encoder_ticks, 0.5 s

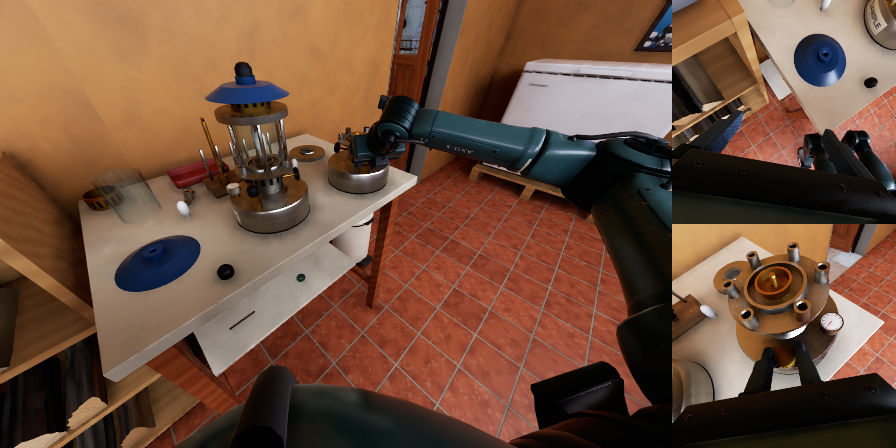R joints 95 45 -88 95 -123 67 57, 639 -224 89, 72 -2 -69, -2 -100 0, 29. L joints 140 99 -100 130 -78 101 19, 320 379 146, 41 -11 -91, -26 -97 0, 110. Torso joints 209. Base. Camera 112 -20 347, 75 -18 -64, -23 -97 0
3128,2565,1047,3128,644,2813,2694,29,3641,3176,911,3525,1166,3199,2268,110,209,0,0,2048

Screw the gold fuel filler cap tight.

3152,2313,1005,2892,580,3179,3127,18,3643,3172,912,3522,1169,3201,2269,110,207,0,0,2048
